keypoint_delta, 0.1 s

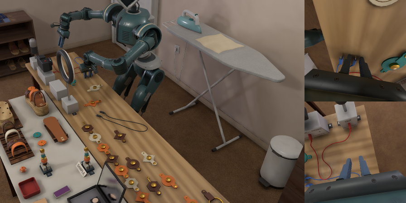R -622 1079 2144, -27 95 -17, -56 -1 83, 23. L -396 1197 1919, -18 94 30, -87 0 -50, 24. Base. Camera 1211, 3 59 81, 100 -5 0

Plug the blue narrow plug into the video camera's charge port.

R500500500504500493495500507 L500501500521500512479500488 B500500500
